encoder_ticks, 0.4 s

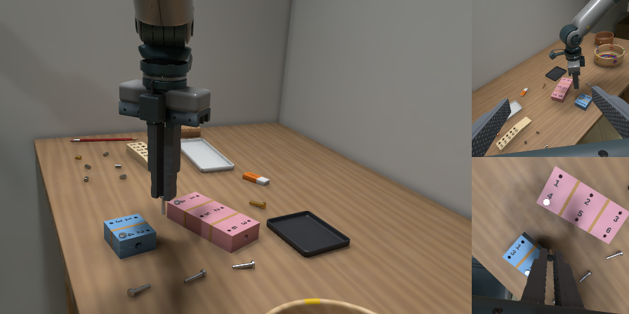R joints -50 127 25 98 -69 59 26, 576 -480 95, 0 -1 -100, 0 -100 1, 11. L joints 129 25 -118 105 -22 15 -44, 601 -125 415, 20 -86 -47, -98 -19 -7, 128. Torso joints 657. Camera 11 -798 392, 89 32 -34, 36 -93 7
1477,3493,2337,3161,1262,2718,2341,11,3515,2327,710,3242,1795,2220,1552,128,657

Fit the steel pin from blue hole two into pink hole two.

1345,3549,2424,2888,1366,2774,2154,0,3515,2327,711,3243,1795,2220,1552,128,657
